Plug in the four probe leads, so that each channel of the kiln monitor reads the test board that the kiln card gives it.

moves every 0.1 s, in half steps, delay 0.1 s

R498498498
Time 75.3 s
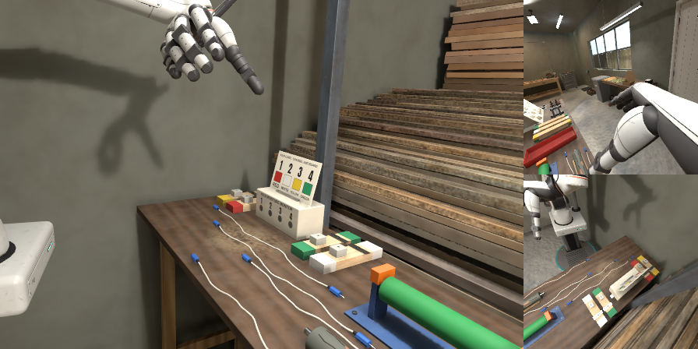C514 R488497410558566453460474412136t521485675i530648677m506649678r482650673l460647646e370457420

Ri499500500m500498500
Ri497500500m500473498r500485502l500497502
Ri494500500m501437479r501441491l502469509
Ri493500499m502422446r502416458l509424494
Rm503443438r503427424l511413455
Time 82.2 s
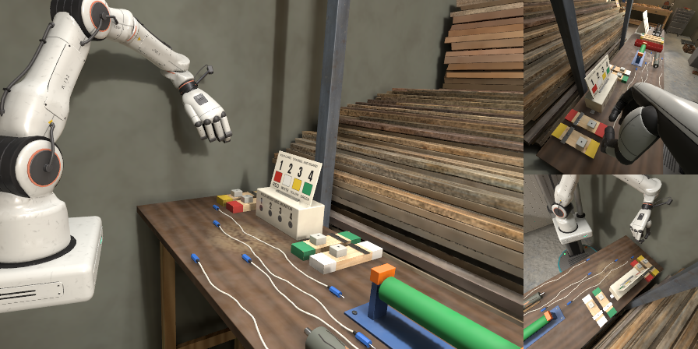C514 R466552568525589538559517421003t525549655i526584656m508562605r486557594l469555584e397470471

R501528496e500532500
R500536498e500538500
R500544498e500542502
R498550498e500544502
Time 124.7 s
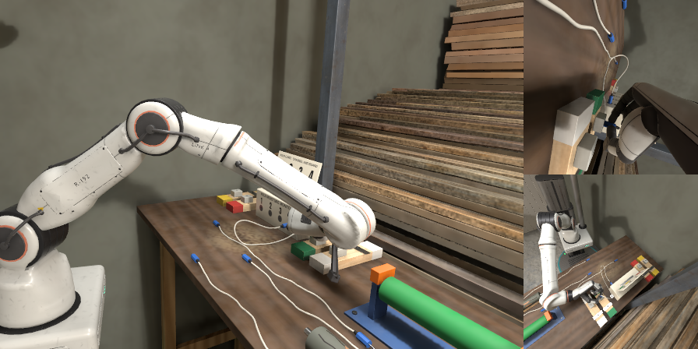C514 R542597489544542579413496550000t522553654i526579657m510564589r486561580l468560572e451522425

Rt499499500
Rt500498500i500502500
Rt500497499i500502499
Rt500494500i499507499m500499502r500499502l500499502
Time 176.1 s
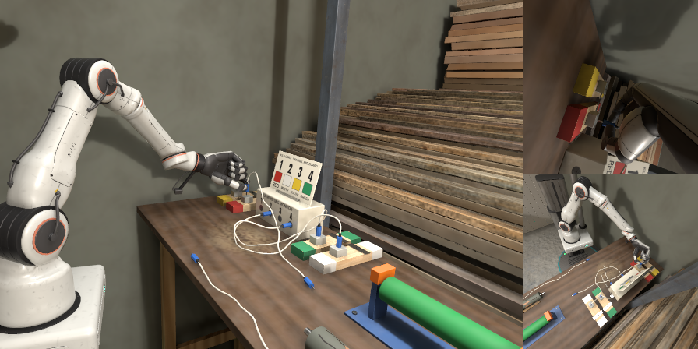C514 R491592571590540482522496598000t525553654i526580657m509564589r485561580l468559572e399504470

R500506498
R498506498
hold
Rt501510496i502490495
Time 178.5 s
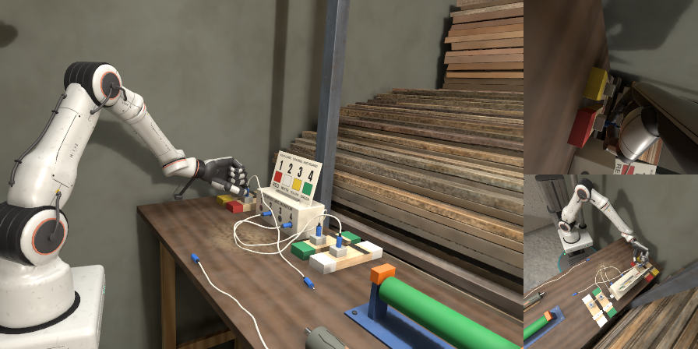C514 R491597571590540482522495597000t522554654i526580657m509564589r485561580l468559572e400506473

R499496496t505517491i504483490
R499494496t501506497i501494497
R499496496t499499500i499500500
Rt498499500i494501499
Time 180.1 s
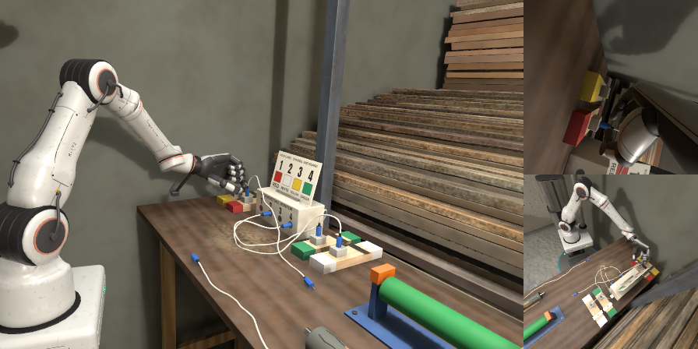C514 R487593572590540482521496598013t524542654i524591657m509561604r486557594l469556584e398504471

R494494499
Rl501500500
hold
hold
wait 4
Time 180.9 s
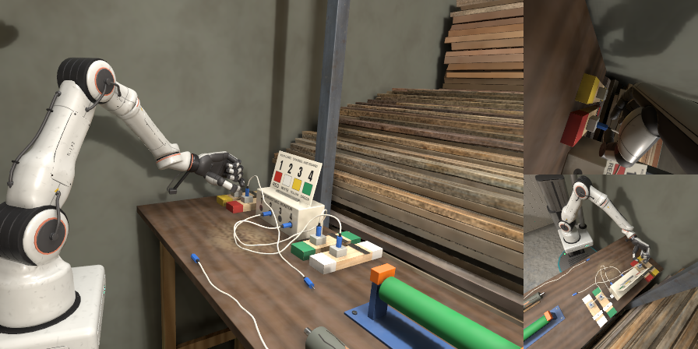C514 R486593572590540482521496598014t524541654i525592657m509562605r486557594l470556584e397504471

R497490495502502500500
R493478491504506501500t500499501i499501500
R490464482510514501500
R490452472518524505500t500499500
R494448461525532506500
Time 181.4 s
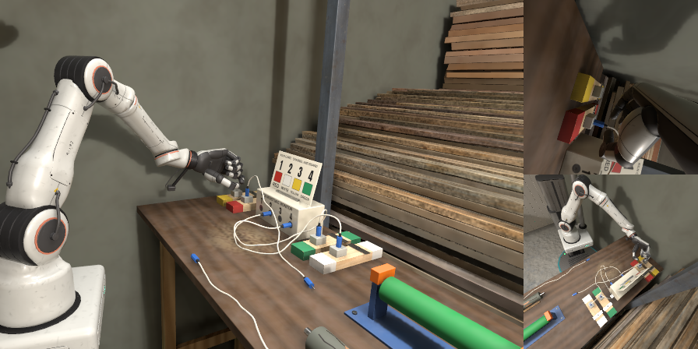C514 R485587569588542477529491595016t524541655i524593657m509562605r486557594l470556584e395502468

R499448453530538504500i500501500
R502450446532542505500
R504450442532544503500t500499500
R507454440532544501500
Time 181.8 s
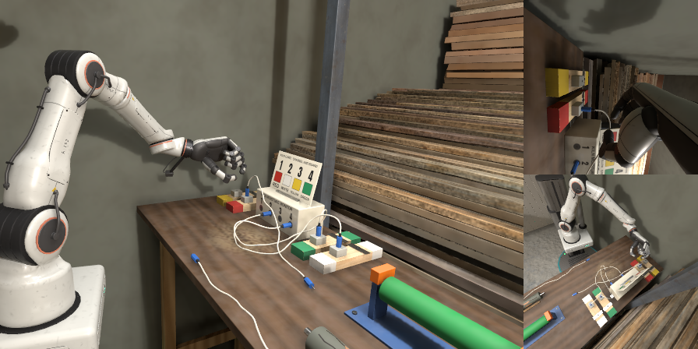C514 R484578560579551466551474582016t524540654i524593657m509562605r486557594l470556584e394500465

R509458439530544500500
R513458435533544499500
R514462433533544499500t500499500i500501499
R516468432531544496500
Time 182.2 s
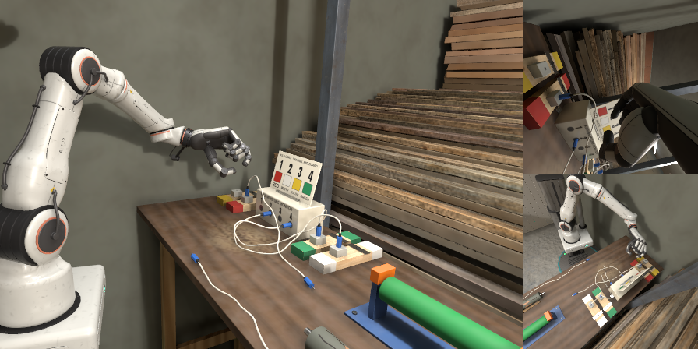C514 R486569545565563457575456549017t524540654i524594657m509562605r486557594l470556584e393498461

R518470432529544494500i500501500
R518472432529546494500
R520476430529546494500t500499500
R522480428529546492500
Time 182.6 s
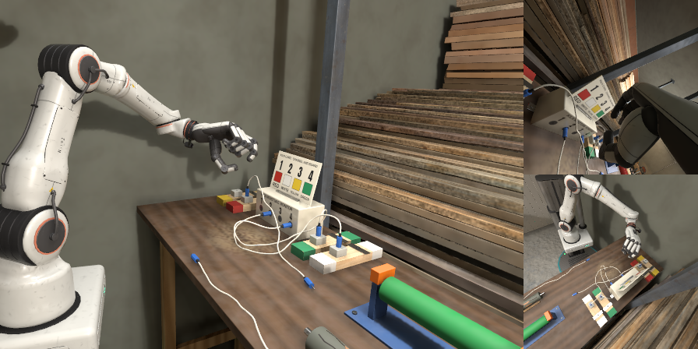C514 R488563530553572454583446510018t524539654i524595657m509562605r486557594l470556584e395498459

R522486430527544492500
R524490433528544490500
R526492431526544490500i500501500
R528496429526546490500
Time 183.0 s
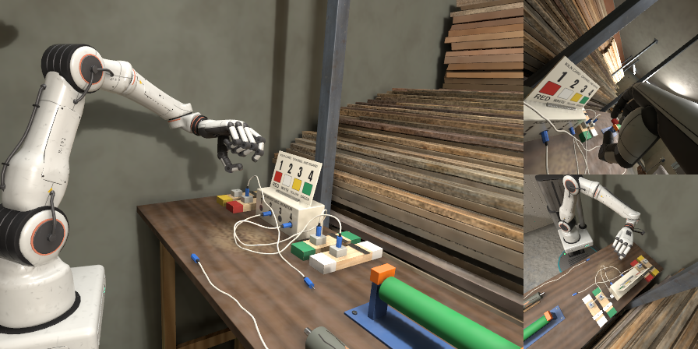C514 R493561516543579456577442471019t524538654i524595657m509562605r486557594l470556584e398498458

R528500431526546488500
R530506432524546487500
R530508432522546487500
R532512432522546485500
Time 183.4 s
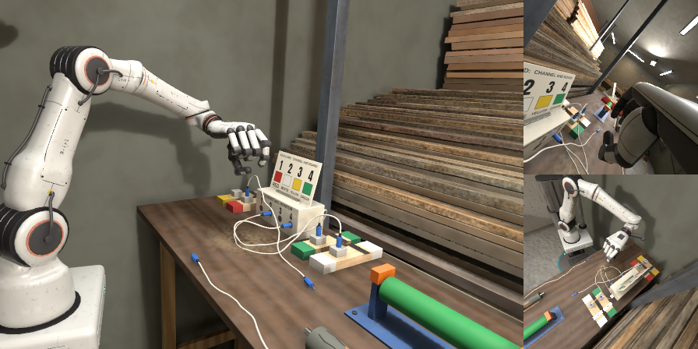C514 R498562501536584460556446437020t524538654i524596657m509562605r486557594l470556584e403499459

R534516434522546485500
R536522432520548485500
R534524434520548485500
R535528436518548484500
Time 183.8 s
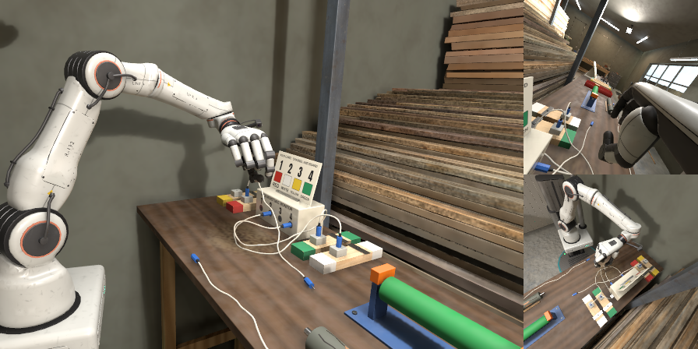C514 R505566487532587463523454414020t524538654i524596657m509562605r486557594l470556584e411502460

R535532436518546484500
R537538437516548484500
R537538437516548484500
R539542441516548484500
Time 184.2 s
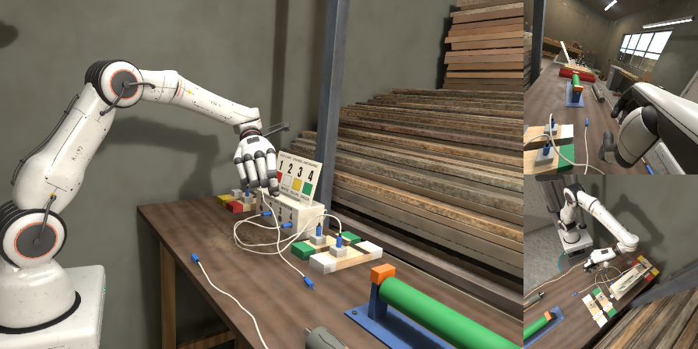C514 R513574474530588464486466407020t524538654i524596657m509562605r486557594l470556584e422507460

R539544441514548486500
R537548443512548486500
R539552443512548486500
R538554445512548486500
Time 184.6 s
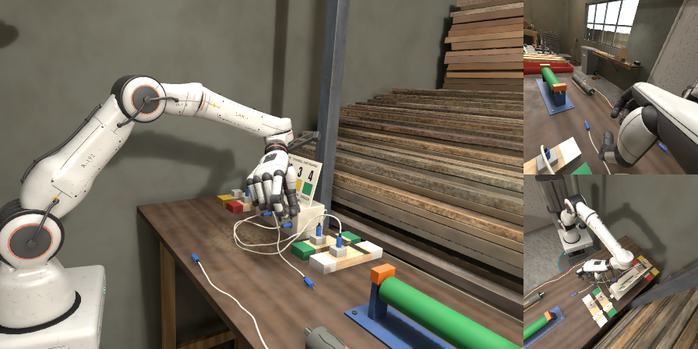C514 R521585462526589462449480417020t524538654i524596657m509562605r486557594l470556584e435516459

R536554449512548486500
R536554449512548488500
R533556450510548487500
R526556457508542489500
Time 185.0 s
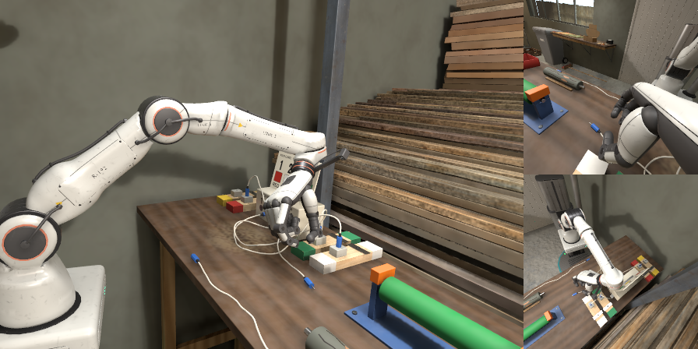C514 R529597450521590461420492441020t524538654i524596657m509562605r486557594l470556584e449528456

R519550464507534491500
R510534475505522495500
R502520484503510496500
R499508494502502498500
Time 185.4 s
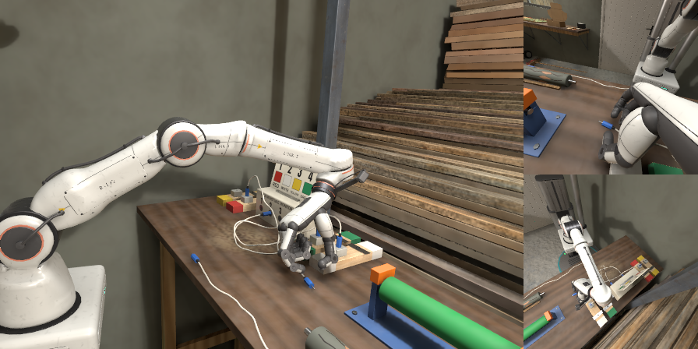C514 R533607444516590459408498460020t524538654i524596657m509562605r486557594l470556584e455535453

hold
hold
hold
hold
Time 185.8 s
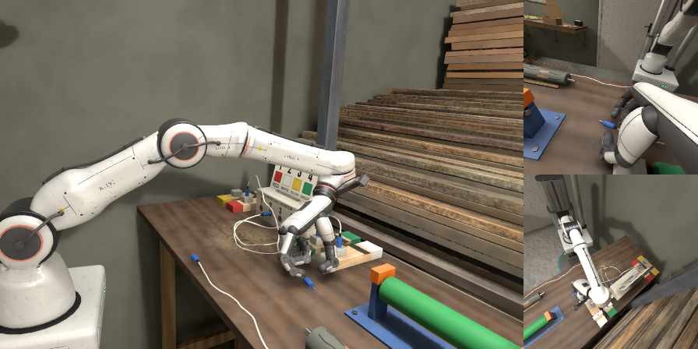C514 R533608443516590460408499461020t524538654i524596657m509562605r486557594l470556584e455534452

hold
R498500500
hold
hold
R498498500
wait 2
R496500497t500501500i500499500
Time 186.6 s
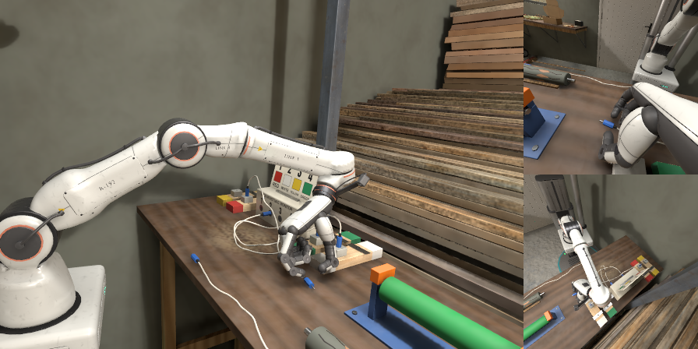C514 R533608444516590460408499461020t524538654i524596657m509562605r486557594l470556584e455535452

R496504497t500504499i500496498m500500498r500500498l500500498
R495506495t500504500i500495500m500500501r500499500l501500500
R495508495500498500500t500502500i500498500m499500500r500500499l501500500
R495506495t500499501m500500501r500500501l500500501
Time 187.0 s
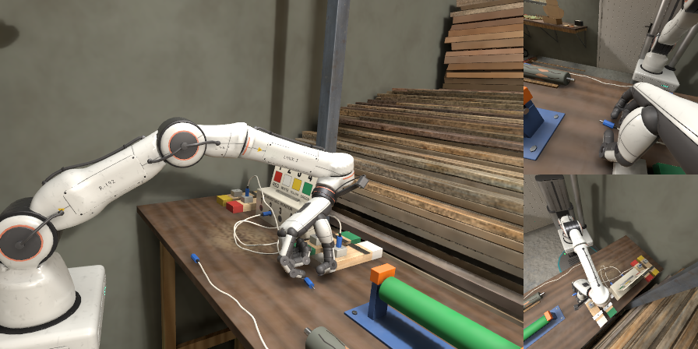C514 R532610443517590460408499461014t524541654i524592656m509562605r486557593l470555584e455534452

R494506497500498500500t500498500i500499500
R492506497t500500499i500497499m500500499r500500499l500500499
R494504497t500502500i500498500m500500501r501500500l501500500
R495504495500498500500m500500501r501500500
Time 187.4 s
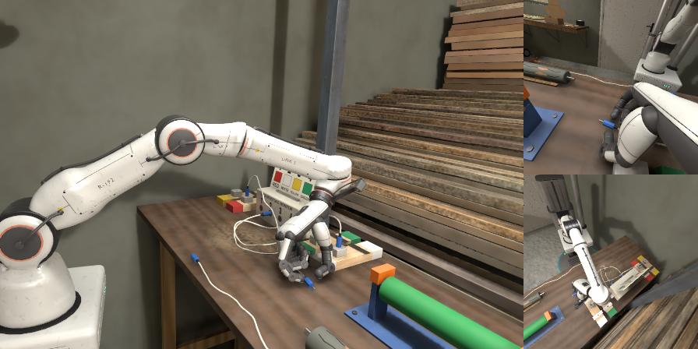C514 R531611443517590460409499460014t524541654i525591656m509562604r486557593l470555584e454533452

R493508495t501504499i501497499m500500498r500500498l500500499
R492508497t501500500i500499500m499500500r499500500l500500501
R494508497t500502499i500497499m500500499r499500499l500500499
R494508497t500500501i500501501m500500502r500500502l500500501
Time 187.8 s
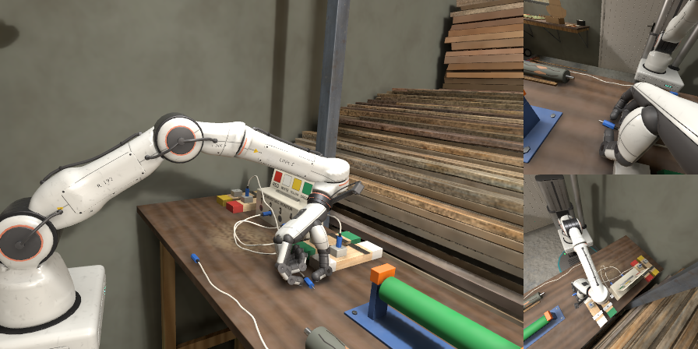C514 R530613442517590460409499459011t525543654i525589656m509561604r486557593l470555584e453532452

R492508497r500500501
R500498500
Ri499502501
R500500498t499500501
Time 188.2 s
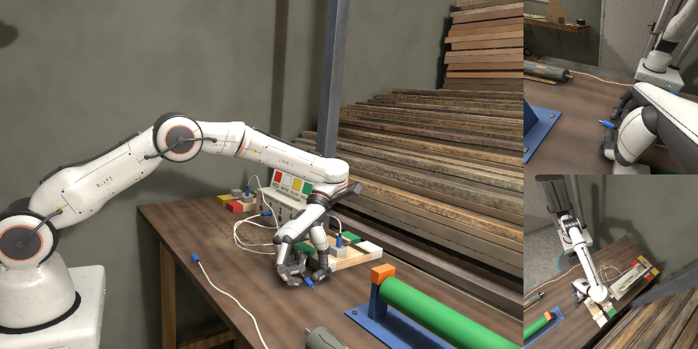C514 R530613442517590460409499459011t525544654i525590656m509562605r486557594l469555584e454532452

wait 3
Rt499499500
Rt499502500i500498500
Rt499505500i500495500
hold
R498502498i501495500
Rt500502500i501495500
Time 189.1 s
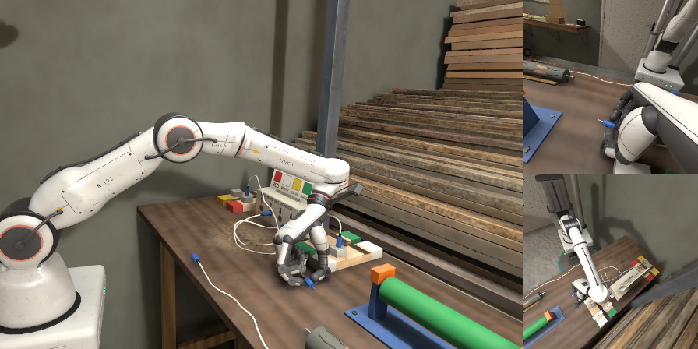C514 R530613442517590460409499459005t524548654i525586657m509561605r486557594l469555584e453532452

Rt500502500i501495500
Rt500502500i500495500
Rt500503500i500495500
Rt500499500i500499500
